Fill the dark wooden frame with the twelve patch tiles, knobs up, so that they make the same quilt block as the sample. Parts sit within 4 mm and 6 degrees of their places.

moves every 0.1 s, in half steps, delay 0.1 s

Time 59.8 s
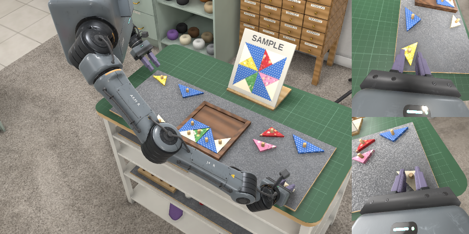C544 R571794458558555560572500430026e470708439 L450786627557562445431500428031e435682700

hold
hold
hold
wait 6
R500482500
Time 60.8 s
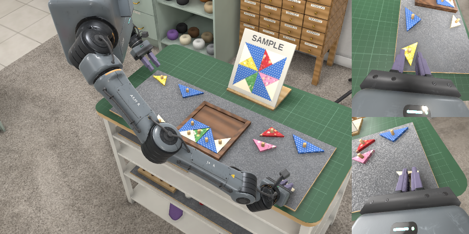C544 R571794458558555560572500430012e470708439 L450786627557562445431500428031e435682700

R497462501
R491448511500502500500
R480444530500504500500
R464458554500508500500
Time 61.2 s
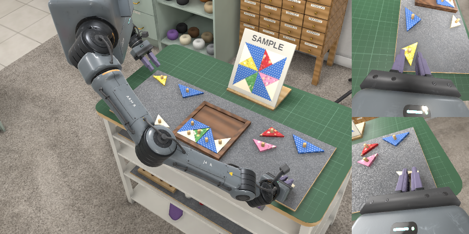C544 R570787459559555559571500430012e465704433 L450786627557562445431500428031e435682700

R451476572502512501500
R445486582503512499500
R445488582501512498500
R445492581500512500500
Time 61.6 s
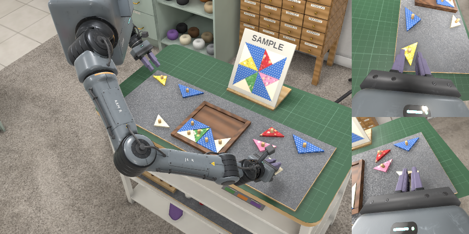C544 R560780474563555554565500424012e451703424 L450786627556562445430500428031e435682700

R445494581502512501500
R445496582503512499500e479508497
R445498582501512498500
R445498581500514500500
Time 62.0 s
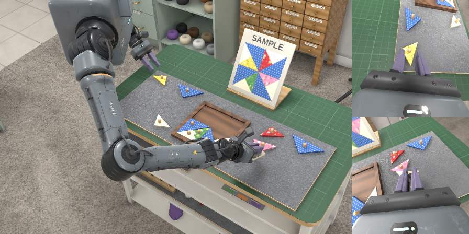C544 R548779491568555548558500418012e444704422 L450786627556562445431500428031e435682700

R445498581500514500500
R445500581500512500500
R445502581500512500500
R445502582500512500500
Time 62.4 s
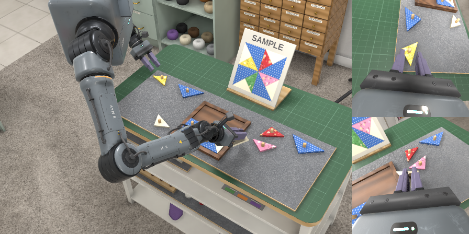C544 R536778509573555541549500413012e441710425 L450786627557562445431500428031e435682700

R445502582500514500500
R445504582500514500500
R445504581501512498500
R445506581499512497500
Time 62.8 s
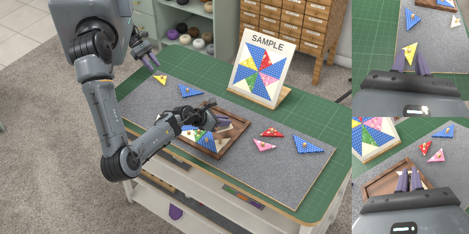C544 R523779527576555534540500408012e439723435 L450786627557562445431500428031e435682700

R445508581498514499500
R445510581500514500500
R446514579500514500500
R453520569500512500500
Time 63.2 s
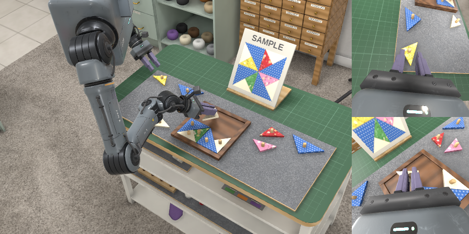C544 R511781545579555526531500405012e434738453 L450786627557562446431500428031e435682700

R462524555498510499500e493530578
R480530530e504514544
R496530509500502500500e502504514
R500520500
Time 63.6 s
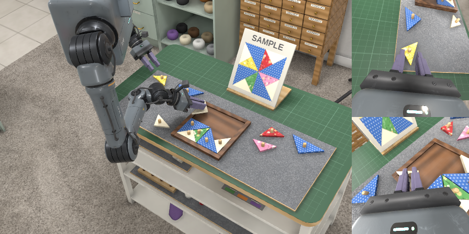C544 R503786557581555520524499403012e432745470 L450786627557562446431500428031e435682700

hold
hold
hold
hold
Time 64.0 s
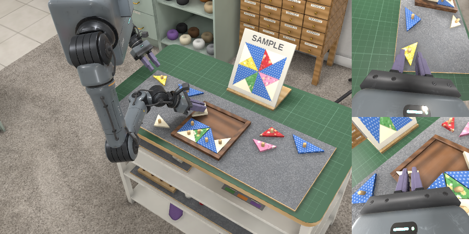C544 R503789557581555520524500403012e432745470 L450786627557562445431500428031e435682700

hold
R500504500
R502508501500502500500
R502512501
R500512500
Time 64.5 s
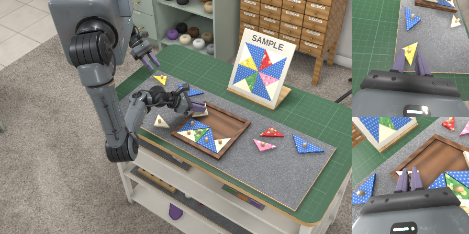C544 R503789557581555520524500403012e432745471 L450786627557562445431500428031e435682700

R497508501
R496506505
hold
R498504504
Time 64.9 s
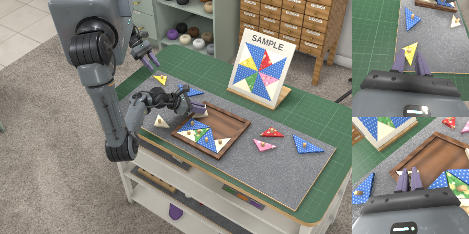C544 R503791558581555519523500403012e431745471 L450786627557562445431500428031e435682700

hold
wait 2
R499502502500500500512
hold
hold
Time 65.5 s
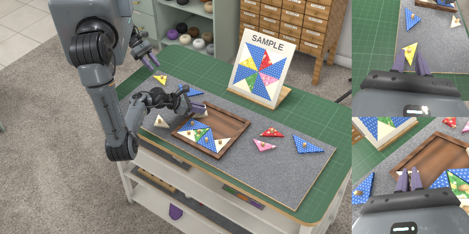C544 R503792558581555519523500403012e431746472 L450786627557562445431500428031e435682700

hold
hold
hold
R501498498
hold
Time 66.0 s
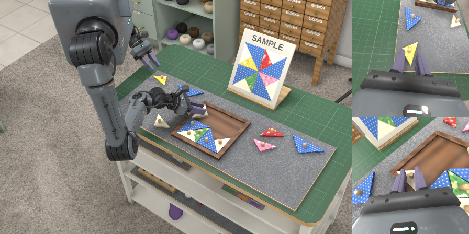C544 R502792558581555519523500403024e431746472 L450786627557562445431500428031e435682700

hold
hold
R500482500500500500506 L510508492500500500496
R503464497 L520516481e511522494
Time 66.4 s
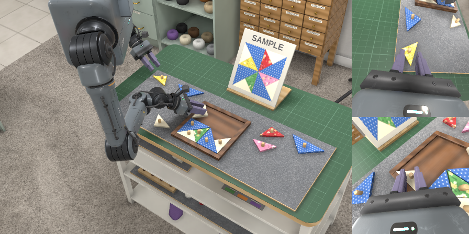C544 R502792558581555519523500403024e431746472 L450786627556562446431500428031e435682700

R530464483500506500500 L525520474
R558472465500514500500 L527522475
R577480456500518500500 L522522481
R584488451500520500500 L516520485
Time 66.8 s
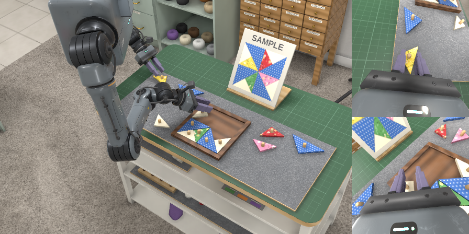C544 R511784553582555514517500401030e433745471 L456791622557562445431500428027e437687698

R588492448500520500500 L509516491
R588494448500520500500 L507512494500500500474
R588496448500522500500
R587498450500522500500
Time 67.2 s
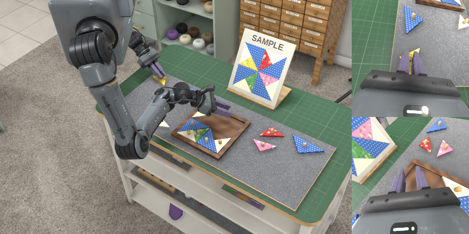C544 R530783541583555501501500400030e440744471 L457794620557562445430500428012e438691697

R588498448500520500500
R588498448500520500500
R588498448500520500500
R585500449500520500500
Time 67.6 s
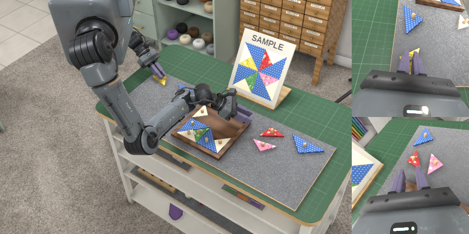C544 R550782530582555487485500401030e448742474 L457794620557562445430500428012e438691697

R585500449500520500500
R585502449500520500500
R587502450500520500500
R584504451500520500500
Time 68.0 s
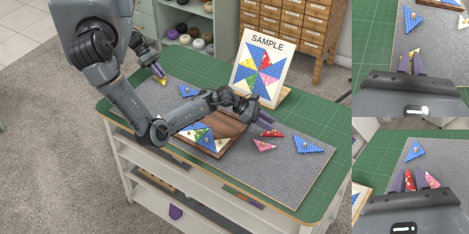C544 R569783518579555474470500405030e458740480 L457794620557562445430500428012e438691697

R575506455500518500500
R563508463500516500500
R546510473500512500500
R530512483500506500500
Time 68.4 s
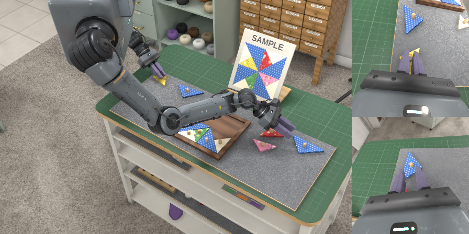C544 R585785509575555464457500410030e468735488 L458794620557562445431500428012e438691697

R512508492500502500500
hold
hold
hold
L498482499
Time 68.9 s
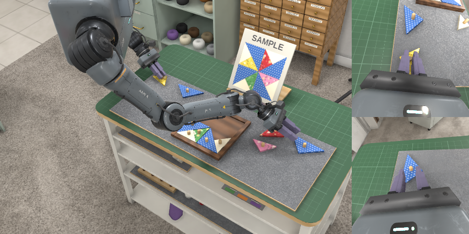C544 R588786507575555463455500410030e471733491 L458794620557562445431500428012e438691697

L502462496
L508446486500498500500
L520442472
L535456448498494499500
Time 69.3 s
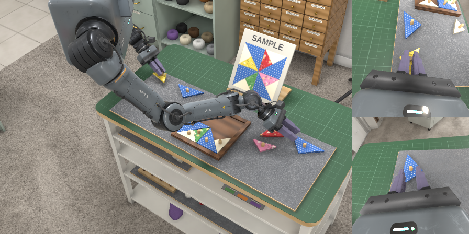C544 R588786508575555463455500410030e471733491 L458787619557562446431500428012e437685698

L547472427498492499500
L552484416500492500500
L553490414500492500500
L552492416500492500500
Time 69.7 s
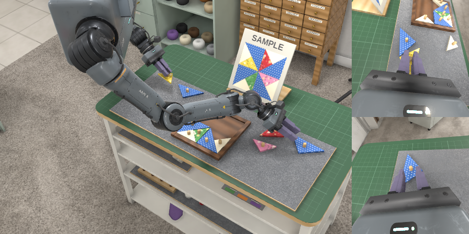C544 R588786507575555463455500410030e471733491 L468780604560562449435500424012e439691697

L554496417500492500500e531582457
L554498417500492500500e535584448
L554498417500492500500e532582440
L554500417500490500500e528580434
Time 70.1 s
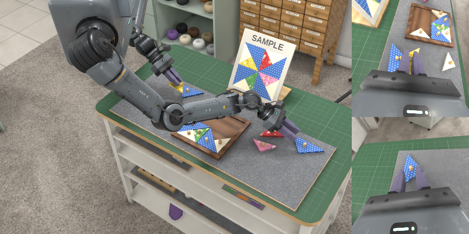C544 R588786507575555463455500410030e471733491 L479779586563561452440500420012e446709688

L552502416500490500500e530576426
L552504416500492500500
L553506419500492500500
L553510419500492500500
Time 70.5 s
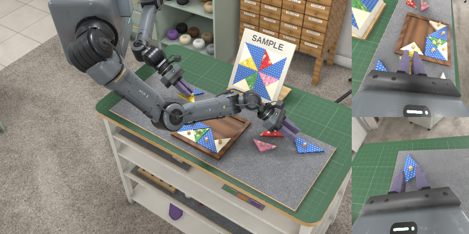C544 R588786507575555463455500410030e471733491 L491779567566561457445500416012e452725671

L550512420500492500500
L543520430500492500500
L534528445
L518532471500498500500
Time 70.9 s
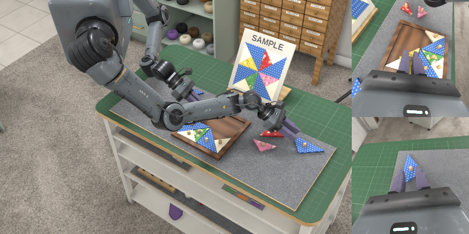C544 R588786507575555463455500410030e471733491 L502782549569561461451500413012e457736653

L505532494
L499520502
hold
L500500500
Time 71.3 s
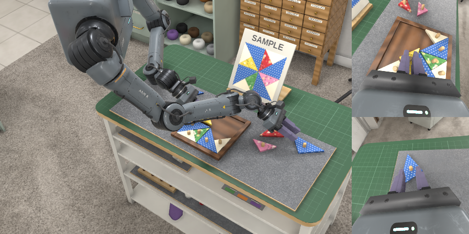C544 R588786508575555463455500410030e471733491 L505789546569561462452500413012e458738649

hold
hold
L497504501502496501500
L497510501502492501500
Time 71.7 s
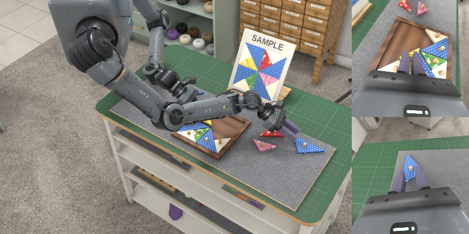C544 R588786507575555463456500410030e471733491 L505789546569561462451500413012e458738649

L498512499
L500512500500498500500
L497508503
L494506504
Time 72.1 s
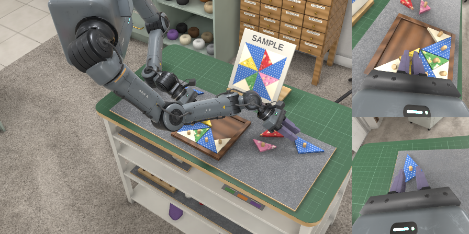C544 R588786507575555463455500410030e471733491 L504791546570562465455500411012e457739647

L495504502
L497504501
hold
hold
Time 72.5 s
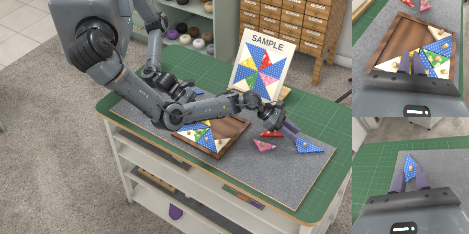C544 R588786507575555463456500410030e471733491 L503792546570562465455500411012e456739647

L500502500500500500512
hold
hold
hold
L500500500
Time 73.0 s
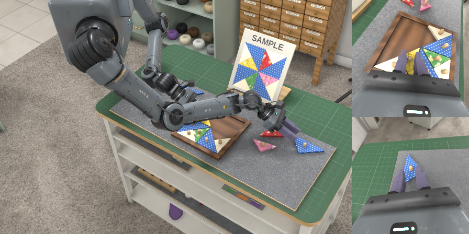C544 R588786507575555463455500410030e471733491 L503792546570562465455500411024e456739647

hold
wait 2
R511508494500500500497 L500482500500500500506
R526516488 L495464502500502500500
R533518485 L471460506500510500500
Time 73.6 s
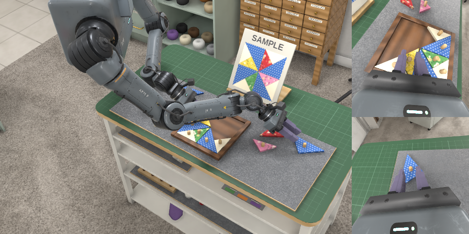C544 R589787507575555463455500410030e472732492 L503789546570562464455500411024e456739647

R533520486 L442468511498518499500e496486538
R524524491 L418478515499526497500e491480549
R518522490 L405488516499530497500e483476556
R514514493 L400494516496532498500e479472556
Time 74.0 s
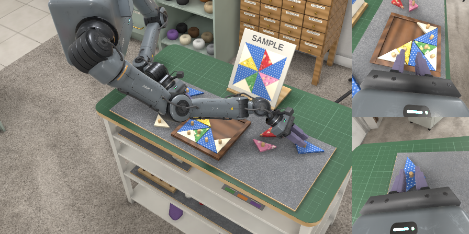C544 R596792504575555463455500410027e477728497 L489783549564561453441501419030e455736655

R506512496502500501473 L400496516497532497500e482472553
R503506499 L399500518497532497500
R501502498500500500500 L402504517496532498500
L411506516498530499500
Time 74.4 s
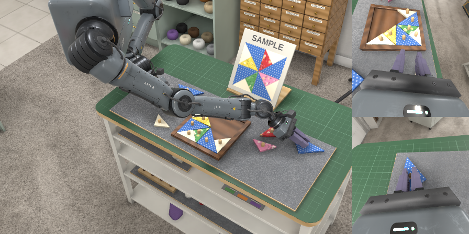C544 R597794503575555463456500410011e480726500 L467783553552559438423500436030e450730666

L423510513498526499500
L446514508498518499500
L469516506498510499500
L486510502
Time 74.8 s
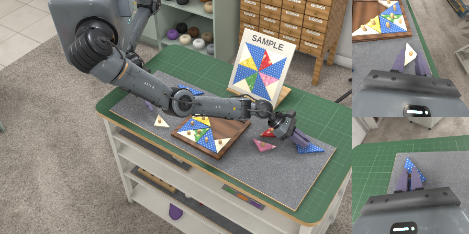C544 R597794503575555463455500410011e480726500 L452785556542557429414500449030e448726673

L497504501500502500500
hold
hold
hold
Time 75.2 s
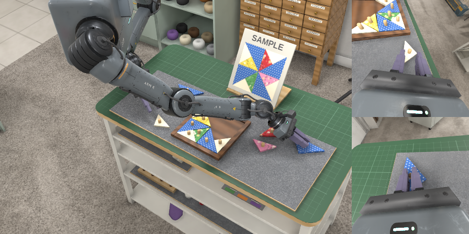C544 R597794503575555463455500410011e480726500 L451786556541557429413500451030e448725673

R500482500
R498460499
R491448505500492500500
R483448512500482500500
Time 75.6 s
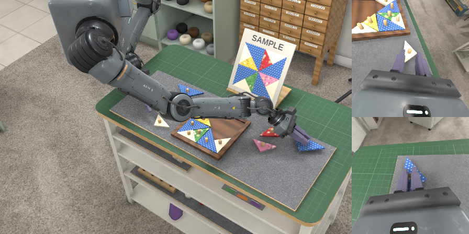C544 R597788503575556464456500410011e478727496 L451786556540557429413500451030e448725673

R471462520500474500500
R462480525500466500500e444532435
R459490527501464498500
R458490529501462498500
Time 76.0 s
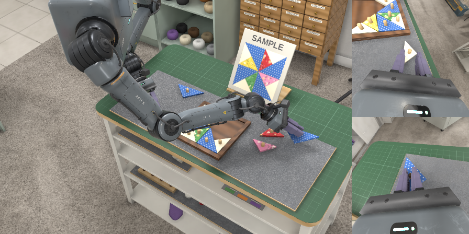C544 R590781508581556480476500403012e468734482 L451786556540557429413500451030e448725673

R459492527500462500500
R462494526500462500500
R461498528500462500500
R458498529500464500500
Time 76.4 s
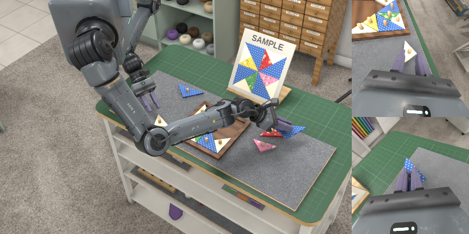C544 R581779514583555504505500400012e458737469 L451786556540557429413500451030e448725673

R458498529502464501500
R458498529502462501500
R459498527502462501500
R459498527502462501500e486490469
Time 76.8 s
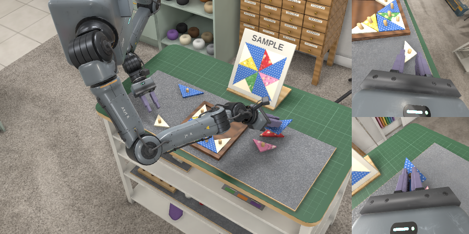C544 R571779520579555526532500405012e452736460 L451786556540557429413500451030e448725673

R459500527500462500500
R456500528500462500500
R457500527502464501500
R458500525502464501500
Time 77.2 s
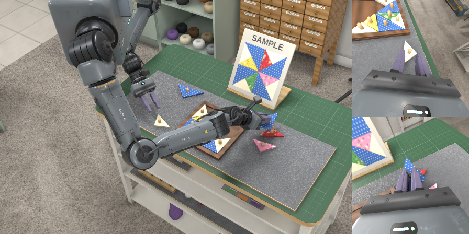C544 R561778526568555547557500418012e450733453 L451786556540557429413500451030e448725673

R459500527500462500500
R458500529500462500500
R457500527500464500500
R457502527500464500500
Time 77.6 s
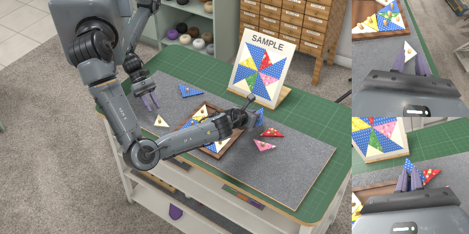C544 R552778532553555565578500437012e451729448 L451786556541557429413500451030e448725673

R457502527502462501500
R457502527501462503500 L500500500
R455502526499464502500
R455502526500464500500
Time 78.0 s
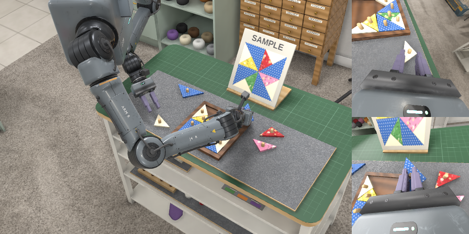C544 R542779538532555577592500461012e456726447 L451786556541557429413500451030e448725673

R455502526500462500500
R457502527500462500500
R457504527500464500500
R455506526500464500500
